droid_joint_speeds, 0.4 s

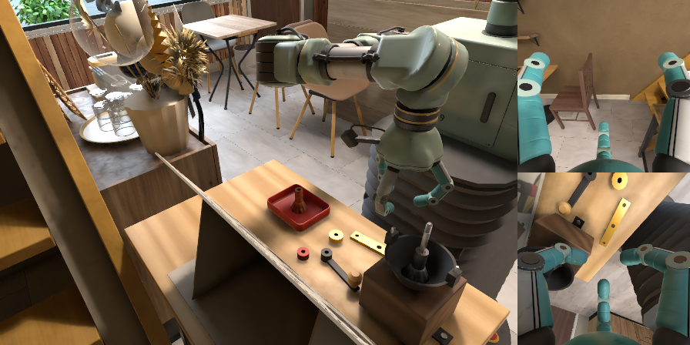R joints 100 4 -79 106 -119 121 54, 368 67 146, 0 1 -100, -99 -14 0, 46, tips 0 -31 133, 27 15 132, -27 15 133. L joints -17 71 72 135 -141 82 -55, 399 509 381, 99 14 -7, 15 -89 44, 142, tips 0 82 147, 71 -41 147, -71 -41 147. Torso joints 244. Base. Camera 802 324 540, -43 -70 -57, -82 56 -7

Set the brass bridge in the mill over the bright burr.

[-0.35, 0.13, -0.26, 0.32, -0.25, -0.24, 0.14, 0.67, 0.000, 0.000, 0.000, 0.000, 0.000, 0.000, 0.000, 0.000, 0.000, 0.00, 0.00, 0.00, 0.00, 0.00, 0.00, 0.00, 0.00, 0.000, 0.000, 0.000, 0.000, 0.000, 0.000, 0.000, 0.000, 0.000, 0.000, 0.000, 0.000, 0.000]
